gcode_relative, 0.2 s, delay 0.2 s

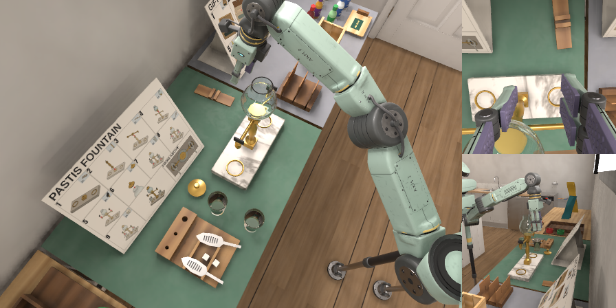R 810 -326 296, 15 -7 -99, -20 -98 4, 44. Base. Camera 668 232 961, 11 -42 -90, -94 -34 4

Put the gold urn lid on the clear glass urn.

G91 G1 X16.0 Y42.1 Z-15.5 A-0.7 B-3.6 C-1.3 S44.0
